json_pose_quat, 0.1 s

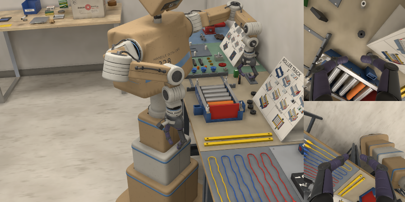R 342 -326 186, 0 0 -100, -98 18 0, 27, tips 0 -22 146, 0 21 147. L 275 480 128, -4 10 -99, 99 -16 -5, 28, tips 0 23 130, 0 -22 131. Base. Camera 964 -1164 995, -57 65 -50, 77 63 -5
{"right": {"position": [0.342, -0.326, 0.186], "rotation": [0.001, -0.640, 0.769, 0.000], "gripper": 0.027, "thumb": [0.000, -0.022, 0.146], "index": [0.000, 0.021, 0.147]}, "left": {"position": [0.275, 0.480, 0.128], "rotation": [0.050, -0.760, -0.648, -0.019], "gripper": 0.028, "thumb": [0.000, 0.023, 0.130], "index": [0.000, -0.022, 0.131]}, "base": [0.000, 0.000, 0.000]}

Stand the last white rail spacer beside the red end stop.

{"left": {"position": [0.296, 0.538, 0.128], "rotation": [0.069, -0.743, -0.664, -0.049]}}
